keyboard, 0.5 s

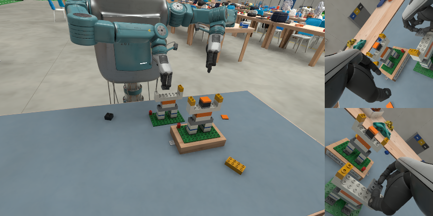R 29 346 648, 0 100 -1, 25 0 -97, 8, tips 18 30 107, 18 62 109, 6 45 63. L 223 273 725, 0 100 0, 10 0 99, 24, tips 15 -20 124, 15 -75 125, 7 -44 74. Base. Camera 524, 3 57 82, 100 -6 0

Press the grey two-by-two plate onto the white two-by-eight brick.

R> d15 f22 w8 q3 x8 L> x1
